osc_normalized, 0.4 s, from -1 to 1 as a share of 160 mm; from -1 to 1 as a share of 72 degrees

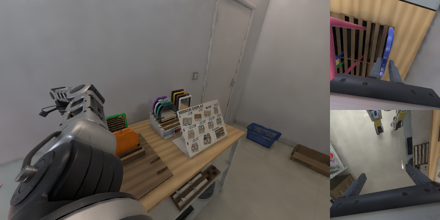R 323 -110 405, 0 0 -100, 0 100 0, 110. L -26 783 200, 0 -1 -100, 0 100 -1, 22. Base. Head 55 25. Camera 93 75 563, 52 74 -42, 82 -57 0

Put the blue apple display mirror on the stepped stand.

[0.000, 0.000, 0.000, 0.000, 0.000, 0.000, -1.00, 0.001, -0.003, -0.146, 0.000, 0.000, 0.000, 0.60, 0.000, 0.000, 0.000, 0.000, 0.000]
